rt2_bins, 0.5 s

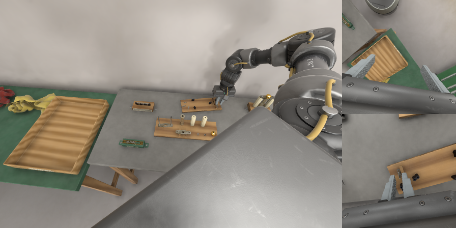R 390 -594 48, 0 0 -100, 58 81 0, 16. L 506 381 444, 0 0 -100, 0 100 0, 110. Head -35 55. Camera 110 -42 702, 47 -33 -82, -57 -82 0

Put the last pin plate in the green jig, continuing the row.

0 128 128 122 128 128 128 218 128 128 128 128 128 128 0 128 128
